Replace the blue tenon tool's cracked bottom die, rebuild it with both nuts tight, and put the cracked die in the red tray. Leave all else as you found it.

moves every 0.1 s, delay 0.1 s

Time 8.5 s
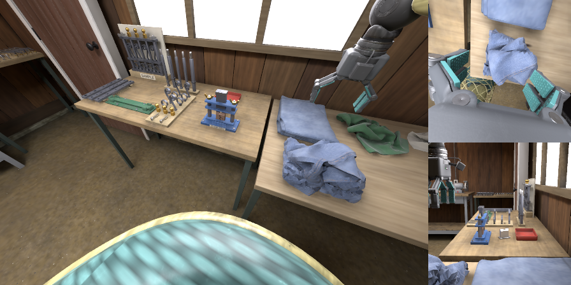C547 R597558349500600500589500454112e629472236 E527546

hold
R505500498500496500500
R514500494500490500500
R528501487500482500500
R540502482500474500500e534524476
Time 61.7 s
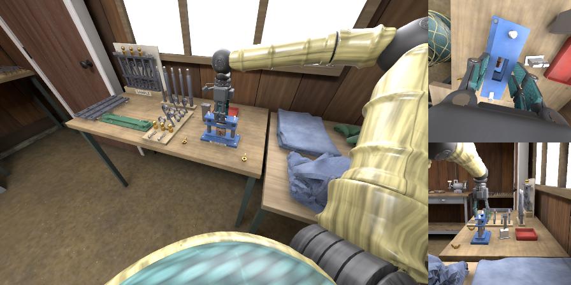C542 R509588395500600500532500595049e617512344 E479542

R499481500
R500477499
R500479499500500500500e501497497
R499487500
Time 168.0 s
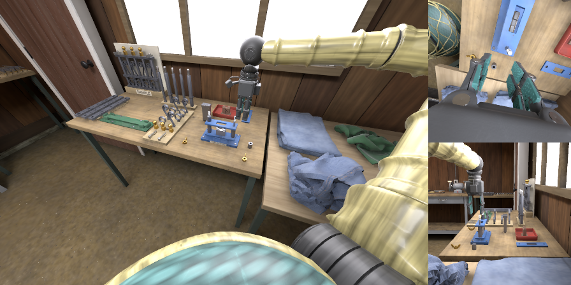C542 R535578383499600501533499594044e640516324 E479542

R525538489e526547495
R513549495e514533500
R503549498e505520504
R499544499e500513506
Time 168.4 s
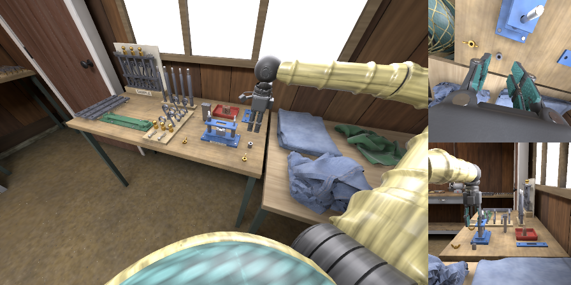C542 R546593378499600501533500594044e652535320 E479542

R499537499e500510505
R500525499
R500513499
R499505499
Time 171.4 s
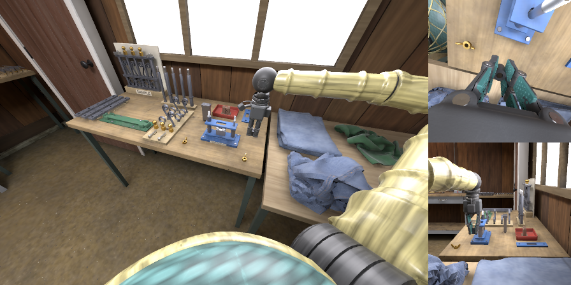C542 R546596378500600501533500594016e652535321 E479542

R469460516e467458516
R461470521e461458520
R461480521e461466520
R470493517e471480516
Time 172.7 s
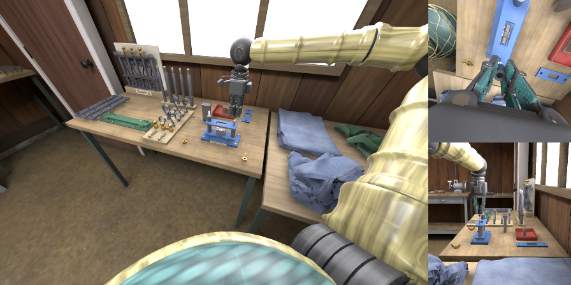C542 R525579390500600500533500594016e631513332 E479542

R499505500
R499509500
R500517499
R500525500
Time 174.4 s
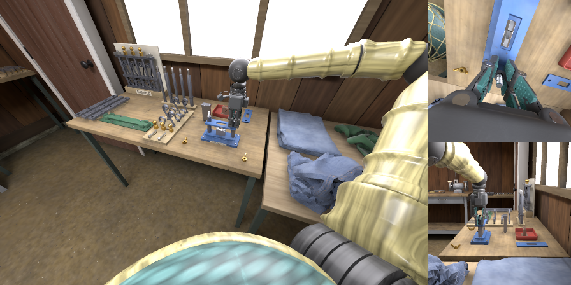C542 R525594390500600500533500594016e631518336 E479542

hold
hold
R500494499
R500483499
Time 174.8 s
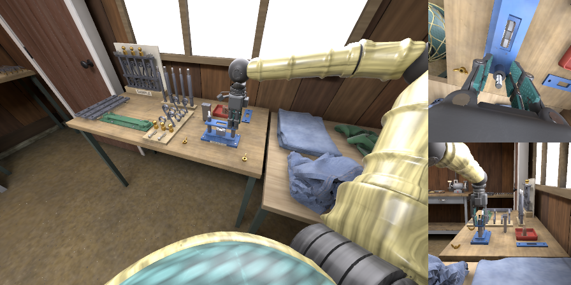C542 R525594390500600500533500594038e631518336 E479542

R500469501500501500500
R502457505500504500500e499488493
R506460512500509499500e498489494
R513481525500518499500e497494498
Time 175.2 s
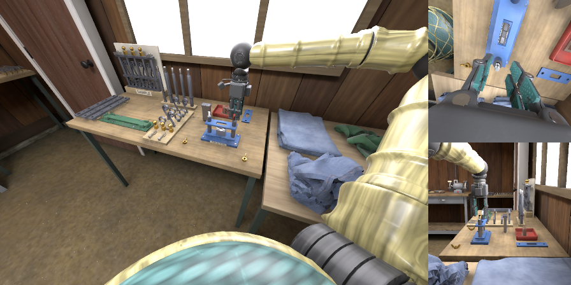C542 R526580391500600500537500593038e631514333 E479542

R518502537500526500500e496499503
R521517543500531500500e495502507
R522523544500532500530e493504509
R522525544500532500500e492505510
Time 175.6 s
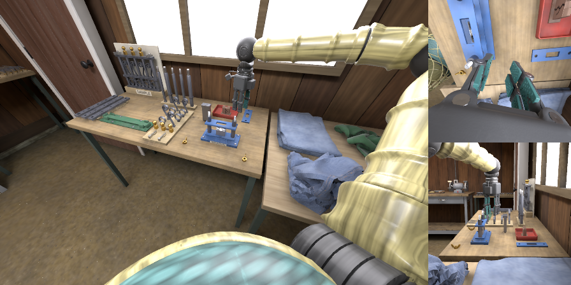C542 R534582407500600500570500572038e629513334 E479542

R522525544501532499500e490504511
R522525545501533499500e489504513
R522525544501533500500e488505514
R522526544501533500500e485506516
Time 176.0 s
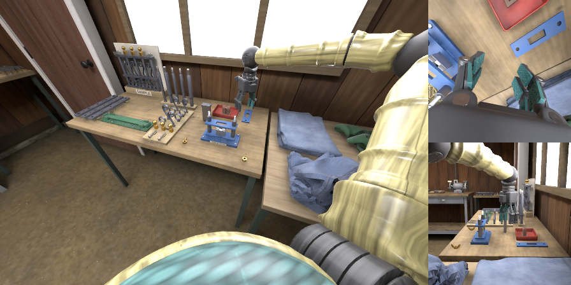C542 R544592427500600499595501531068e625515339 E479542

R522525544501532499500e483507517
R522525544501532499500e482508518
R519525539501529499500e483509517
R514527529501521500500
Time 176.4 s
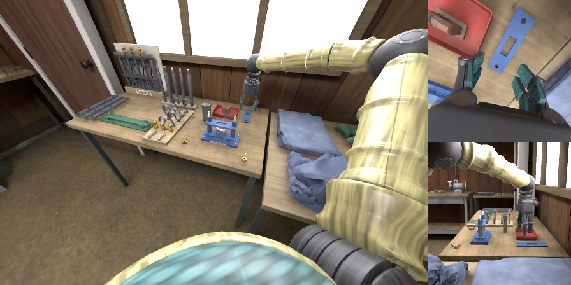C542 R553603445500600499599500483068e618518346 E479542

R509527517501513500500
R504521507
R501512501
R499505499
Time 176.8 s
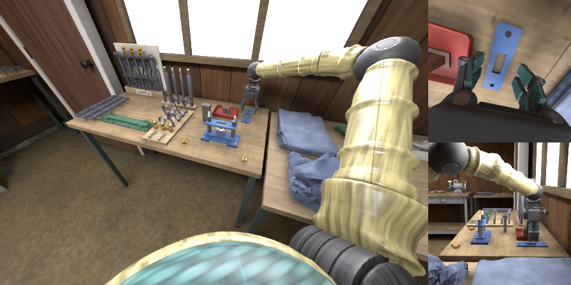C542 R556613452500600499595500467068e613522351 E479542

hold
hold
R500499500
R500502500
R499511500
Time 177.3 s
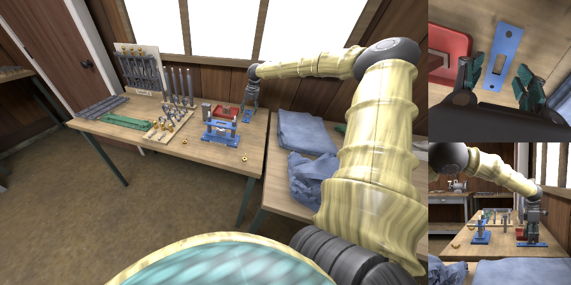C542 R556614452500600500595500468068e613522352 E479542

R499517500
R500516500
R500509499501500500468e502505501
R499503499e503504500
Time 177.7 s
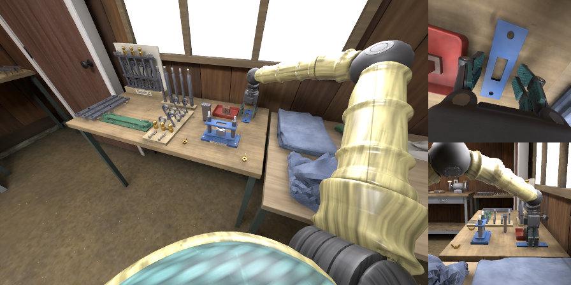C542 R556620452500600500595500468067e612524353 E479542

hold
hold
R500495499
R499482499
R496468496500497499500
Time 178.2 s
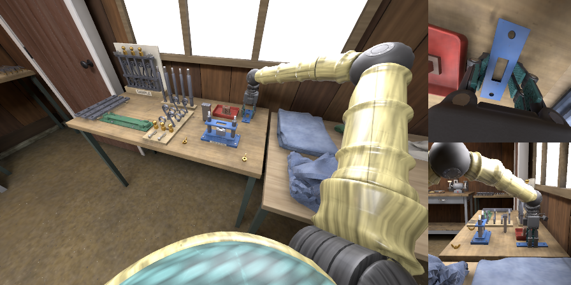C542 R556620452500600500595500468049e613525353 E479542

R488456486500490499500e504485490
R479456476500482500500
R473465467500475500500
R468473461499470500500
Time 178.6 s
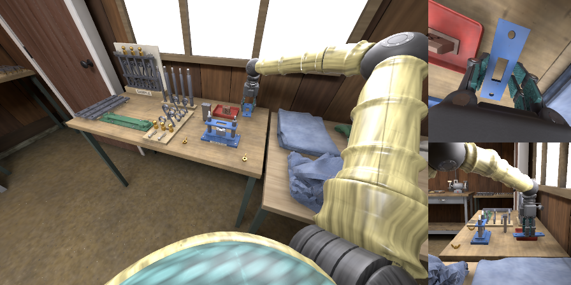C542 R552605447500600501598500482049e615519348 E479542

R466476459499468500500e508492490
R466475459499468500500e507494491
R467476460499469500500e504493492
R466476459499469500500e502492493
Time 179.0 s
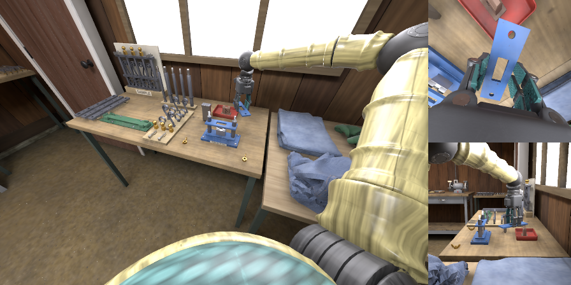C542 R538595430500600501596499527049e619514343 E479542

R465476459500468500500e501492494
R466476459499468500500
R466476459499468500500
R467477461499470501500
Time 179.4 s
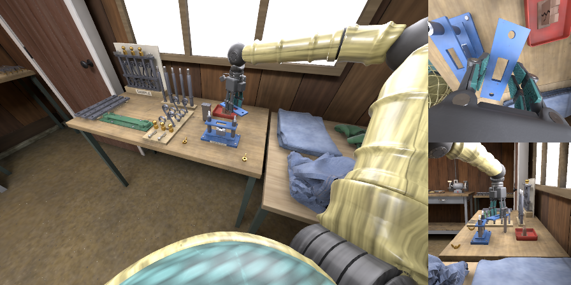C542 R524585413501600501573499568049e619510341 E479542

R471479464499472501500e496494499
R476485470499477500500e496497501
R483497480500484500500
R490505489500491500500
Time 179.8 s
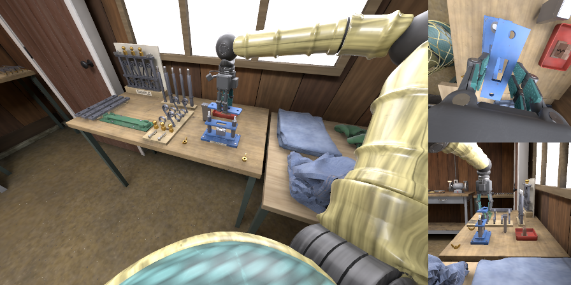C542 R512577398500600501540499591049e617507340 E479542

R496507495
R499506498
hold
hold
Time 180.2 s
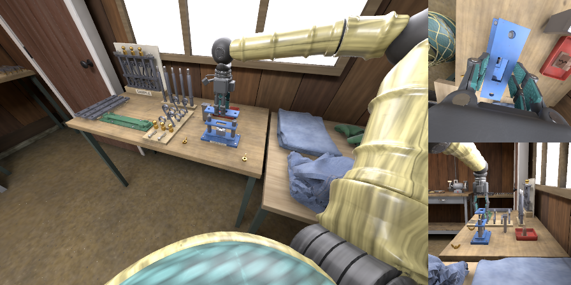C542 R510580395500600501533499594049e616507341 E479542

hold
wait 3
R499500499
R499501499
R500503499
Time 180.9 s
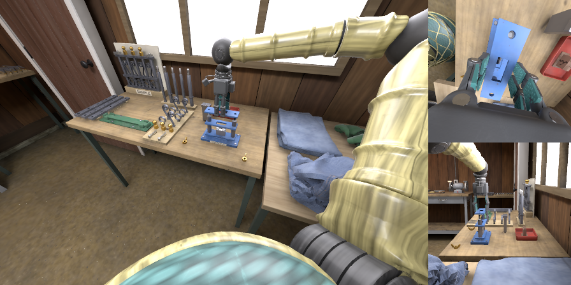C542 R510580395500600501533499594049e616508341 E479542

R500503500
R500503500
R499502500
R500500499500500500500
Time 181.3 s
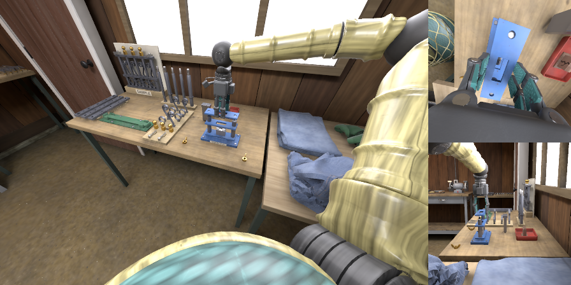C542 R510582395500600500533500594049e616508341 E479542

hold
hold
R499505500
R499512499
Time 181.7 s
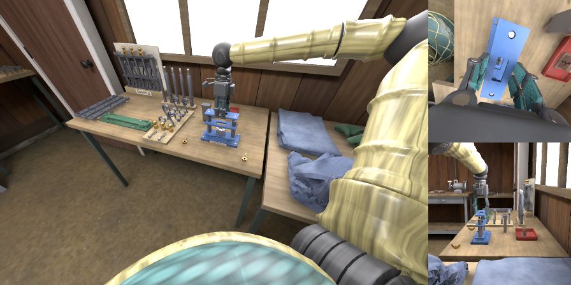C542 R510583395500600500533500594049e616508341 E479542

R499513499
R499508499
hold
hold
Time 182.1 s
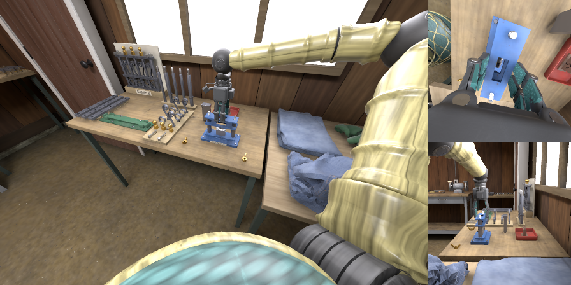C542 R510588395500600500533500594049e616509342 E479542

hold
R500499500
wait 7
R500500500500500500514
hold
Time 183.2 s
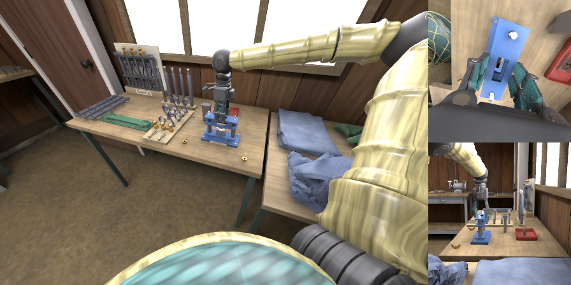C542 R510588395500600500533500594049e616509342 E479542

hold
R499499499
R499497499
R500488498
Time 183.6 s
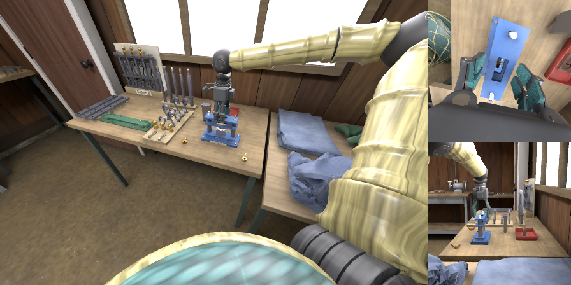C542 R510588395500600500533500594064e616509342 E479542

R503479495
R510473484
R518474473e525500480
R525485464e533508478
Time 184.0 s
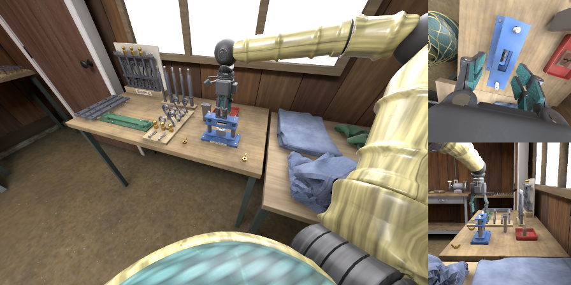C542 R513579390500600501533500594064e619507338 E479542

R528497460e537514477
R529503458e537517477
R529504456e537521477
R529508457e536526478
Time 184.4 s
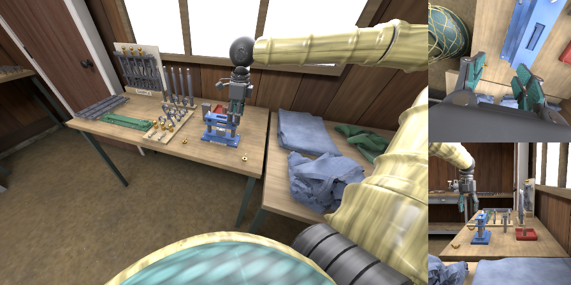C542 R525577373499600501533499594064e634512328 E479542

R526515461e534539486
R521529469e528545494
R515541480e519537498
R507549490e509525502
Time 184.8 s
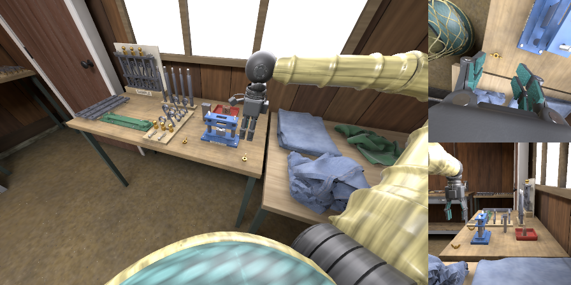C542 R535586358500600501533499594064e648528321 E479542

R501549496e503518506
R499544499e501514507
R500536499e499510506
R500523499e499507504
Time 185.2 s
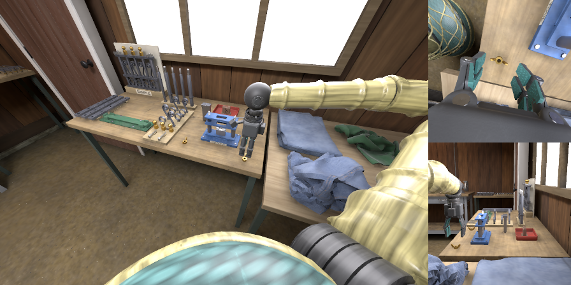C542 R536606357500600500533500594064e651537323 E479542

R499513499
hold
R500501500
hold
